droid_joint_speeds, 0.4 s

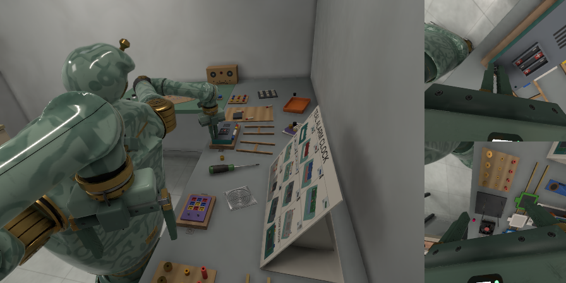R joints 147 49 -91 127 -90 120 -86, 347 -182 1082, -1 0 -100, 82 57 -1, 110. L joints 99 141 -92 138 119 -99 -20, 170 509 858, 0 1 -100, 74 68 1, 8. Torso joints 205. Base. Camera 598 -350 1404, -39 76 -51, 91 39 -12

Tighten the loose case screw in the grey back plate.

[0.00, 0.00, 0.00, 0.00, 0.00, 0.00, 0.00, 0.00, 0.35, 0.00, -0.09, -0.01, 0.11, -0.41, -1.81, 1.00, 0.000, 0.000, 0.000, 0.000]
